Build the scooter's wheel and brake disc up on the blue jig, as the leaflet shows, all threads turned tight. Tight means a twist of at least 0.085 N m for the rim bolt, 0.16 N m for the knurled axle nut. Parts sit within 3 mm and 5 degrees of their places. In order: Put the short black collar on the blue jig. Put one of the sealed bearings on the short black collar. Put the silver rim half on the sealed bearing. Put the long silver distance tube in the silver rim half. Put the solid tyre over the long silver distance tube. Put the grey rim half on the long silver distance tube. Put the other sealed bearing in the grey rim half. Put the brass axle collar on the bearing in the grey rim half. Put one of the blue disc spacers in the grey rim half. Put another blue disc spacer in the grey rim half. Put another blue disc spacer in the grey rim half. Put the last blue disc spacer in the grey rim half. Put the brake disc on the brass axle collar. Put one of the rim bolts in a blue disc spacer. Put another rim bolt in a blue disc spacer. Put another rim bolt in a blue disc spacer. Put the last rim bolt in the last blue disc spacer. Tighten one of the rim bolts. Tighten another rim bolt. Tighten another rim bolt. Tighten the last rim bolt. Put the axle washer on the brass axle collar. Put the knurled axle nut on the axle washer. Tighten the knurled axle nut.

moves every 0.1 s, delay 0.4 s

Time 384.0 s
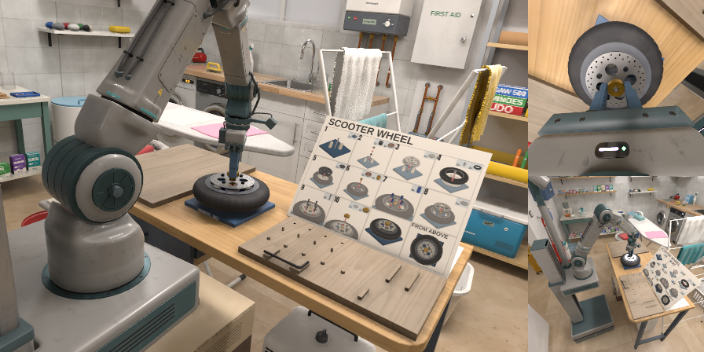C520 R485594505500600501487500401031e472480437

R500500501500558500500
R500500502500558500500
R500500502500558499500
R500500502500558499500
R500500502500558499500
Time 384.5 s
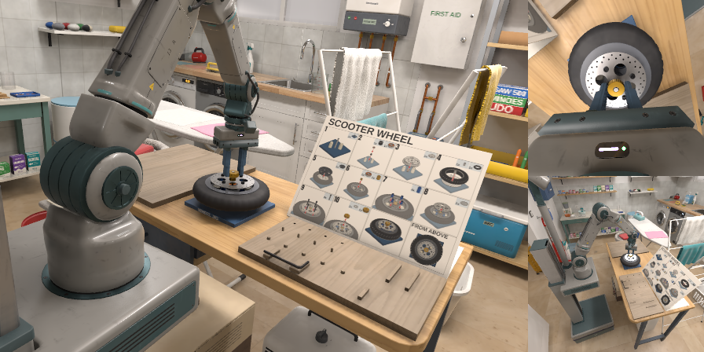C520 R485594505500600500408500460031e464479441

R501500502500558500500
R501500501500558500500
R501500501500558499500
R501500501500558499500
R501500501500558499500
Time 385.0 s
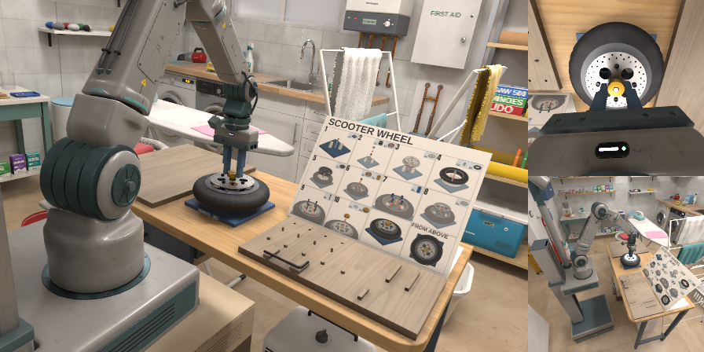C520 R485594505500600500419500559031e456479444

R501500501500558499500e481504509
R501500501499555499500
R501500501499543499500
R501500501500529500500
R501500501501517500500
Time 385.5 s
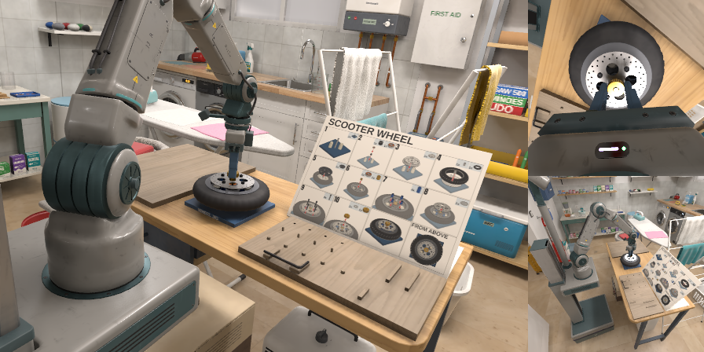C520 R484594505500600500509500600031e449480447

R501500501500509500500
R500500501500505500500
R500500501500503500500
hold
hold
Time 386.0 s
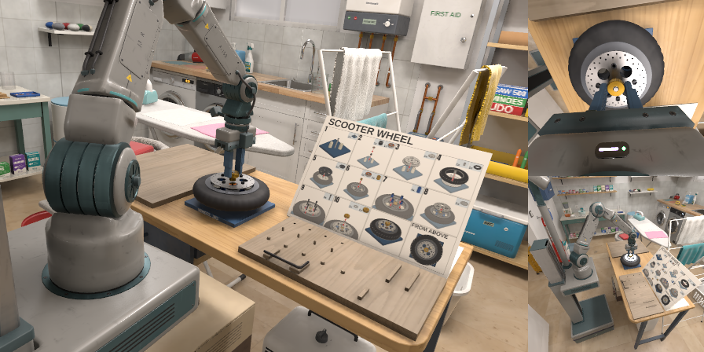C520 R485594505500600500562500579032e443481450

R501500501500508500500
R501500501500515500500
R501500501500516500500
R500500501500513500500
R501500501500511500500
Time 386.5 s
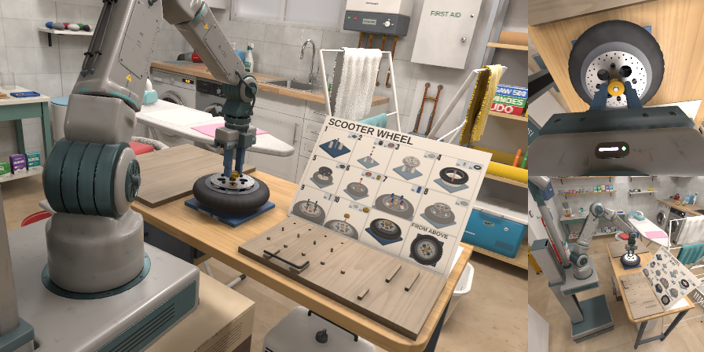C520 R485594505500600500565500576031e442482450

R501500500500508499500
hold
R501500500500502500500
hold
hold
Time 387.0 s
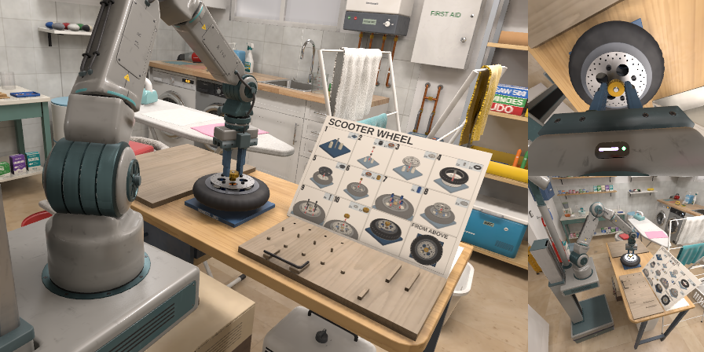C520 R484594505500600500581501559031e441482451

R501500500500501500511
hold
hold
hold
R499495500
R500486500
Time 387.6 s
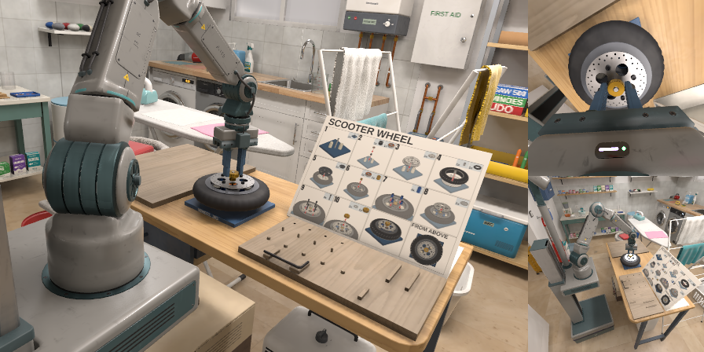C520 R485594505500600500582500558035e440482451

R500474500
R500462500
R500456499
R500455500
R500462500
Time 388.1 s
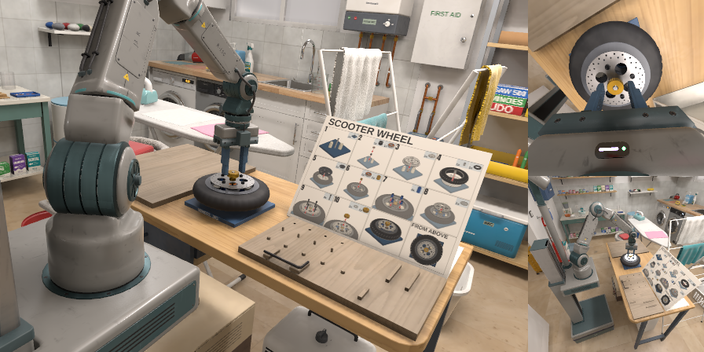C520 R485592505500600500582500557042e440481450

R500471500
R500483500
R500493500
R500499500
hold
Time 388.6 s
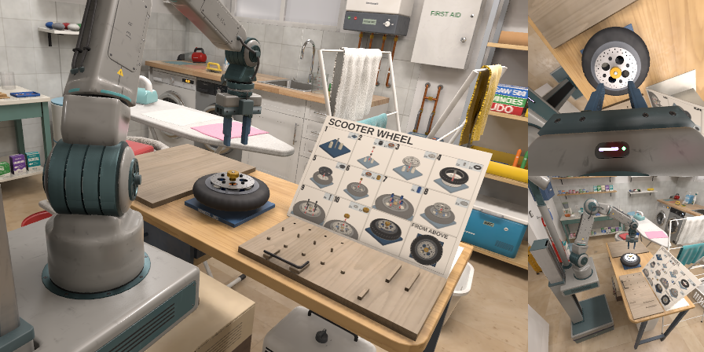C520 R485571505500600500582500557042e439475441

hold
hold
hold
hold
hold
